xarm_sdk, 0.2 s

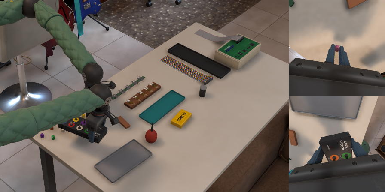R 896 -52 965, -8 4 -100, -43 -91 0, 74. L 864 147 905, 0 0 -100, 3 -100 0, 13. Camera 1021 -1300 2228, 3 76 -65, 100 0 6
right.set_servo_cartesian([895.9, -52.3, 964.6, -179.8, 5.0, -25.1])
right.set_gripper_position(570)
left.set_servo_cartesian([864.4, 146.6, 904.8, -179.8, 0.0, 1.6])
left.set_gripper_position(101)

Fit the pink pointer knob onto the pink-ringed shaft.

right.set_servo_cartesian([895.7, -52.2, 966.0, -179.8, 5.4, -25.2])
right.set_gripper_position(493)
left.set_servo_cartesian([863.6, 145.3, 962.7, -179.9, 0.0, 10.9])
left.set_gripper_position(3)
